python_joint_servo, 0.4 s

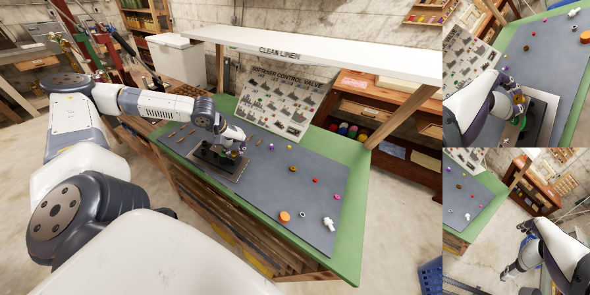R joints 72 111 -23 140 -68 86 -142, 290 -345 1195, 0 0 -100, 100 0 0, 96, tips 15 -12 123, 21 106 124, 4 106 125, -13 107 122, -28 104 102. L joints 108 75 -117 129 74 -45 23, 452 240 962, -1 1 -100, -81 59 1, 17, tips 15 -30 124, 23 -63 125, 6 -62 124, -9 -40 57, -21 -40 52. Torso joints 692. Base. Head 37 47. Camera 113 49 1403, 54 41 -73, 60 -80 0
right.servo_j([1.259, 1.937, -0.401, 2.436, -1.194, 1.498, -2.471])
right.gripper.move(0.096)
right.move_thumb(0.015, -0.012, 0.123)
right.move_index(0.021, 0.106, 0.124)
right.move_middle(0.004, 0.106, 0.125)
right.move_ring(-0.013, 0.107, 0.122)
right.move_little(-0.028, 0.104, 0.102)
left.servo_j([1.893, 1.316, -2.050, 2.247, 1.291, -0.790, 0.399])
left.gripper.move(0.017)
left.move_thumb(0.015, -0.030, 0.124)
left.move_index(0.023, -0.063, 0.125)
left.move_middle(0.006, -0.062, 0.124)
left.move_ring(-0.009, -0.040, 0.057)
left.move_little(-0.021, -0.040, 0.052)
torso.move(0.692)
base.move(0.000, 0.000, 0.000)
head.move(0.646, 0.820)

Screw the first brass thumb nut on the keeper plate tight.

right.servo_j([1.260, 1.939, -0.404, 2.435, -1.195, 1.496, -2.473])
left.servo_j([1.817, 1.252, -1.969, 2.021, 1.965, -0.857, -0.688])
left.gripper.move(0.002)
left.move_thumb(0.017, -0.056, 0.114)
left.move_index(0.021, -0.050, 0.120)
left.move_middle(0.006, -0.052, 0.120)
left.move_ring(-0.010, -0.041, 0.056)
head.move(0.645, 0.820)
